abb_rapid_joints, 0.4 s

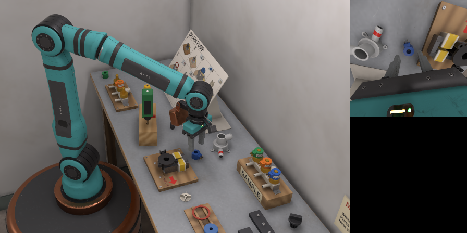R joints 64 -7 117 0 69 -152, 287 -451 61, 1 0 -100, -100 2 -1, 46. Camera -685 -1194 1112, 60 53 -60, 67 -74 2
MoveAbsJ [63.6,-7.0,117.4,0.5,69.4,-152.5], vmax, fine, tool0;
g_MoveTo 45.8;

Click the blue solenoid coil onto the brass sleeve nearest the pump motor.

MoveAbsJ [63.6,-6.8,117.9,0.2,68.8,-152.0], vmax, fine, tool0;
